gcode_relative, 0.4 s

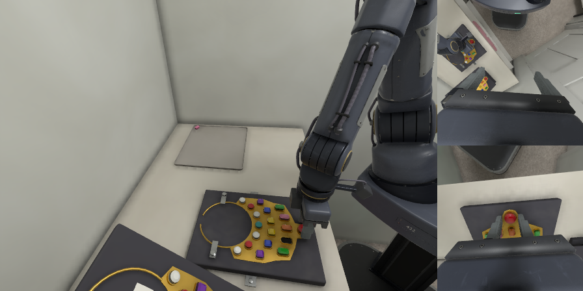R 369 -248 44, -1 0 -100, 76 65 0, 34. L 376 31 466, 0 0 -100, 0 100 0, 110. Base. Camera 722 -117 518, -50 -65 -57, -77 64 -5

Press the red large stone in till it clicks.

T1 G91 G1 X-0.3 Y0.0 Z6.3 A0.0 B0.1 C0.0 S0.5
